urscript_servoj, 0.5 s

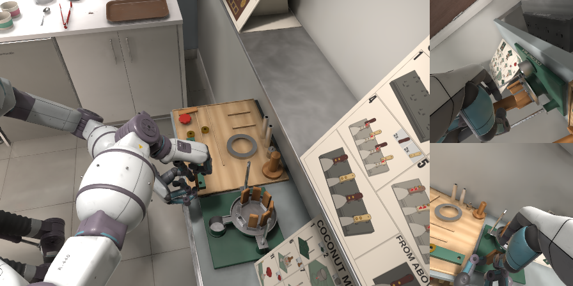R joints 134 48 -102 122 55 -78 90, 721 -121 209, 11 3 -99, 98 -16 10, 11, tips 21 36 153, 23 81 155, 9 54 93. L joints 61 23 -54 121 -11 -40 -42, 722 -121 148, 100 -1 0, 1 100 0, 10, tips 24 -36 133, 27 -76 136, 8 -56 79. Torso joints 419. Base. Camera 633 -705 1027, 16 63 -76, 98 -22 2
servoj([2.3418, 0.8307, -1.7773, 2.1245, 0.9687, -1.3611, 1.5638]) # right
rq_move(231) # right
set_thumb([0.021, 0.036, 0.153]) # right
set_index([0.023, 0.081, 0.155]) # right
set_middle([0.009, 0.054, 0.093]) # right
servoj([1.0659, 0.3960, -0.9497, 2.1093, -0.1989, -0.7058, -0.7394]) # left
rq_move(234) # left
set_thumb([0.024, -0.036, 0.133]) # left
set_index([0.027, -0.076, 0.136]) # left
set_middle([0.008, -0.056, 0.079]) # left
set_torso([0.419])
set_base([0.000, 0.000, 0.0000])

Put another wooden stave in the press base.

servoj([2.2988, 0.8562, -1.7773, 2.1504, 0.8993, -1.3430, 1.6457]) # right
rq_move(255) # right
set_thumb([0.021, 0.044, 0.153]) # right
set_index([0.024, 0.073, 0.155]) # right
set_middle([0.009, 0.055, 0.093]) # right
servoj([1.0664, 0.3948, -0.9503, 2.1090, -0.1995, -0.7072, -0.7401]) # left
rq_move(255) # left
set_thumb([0.024, -0.040, 0.132]) # left
set_index([0.027, -0.072, 0.134]) # left
set_base([0.000, 0.000, -0.0004])
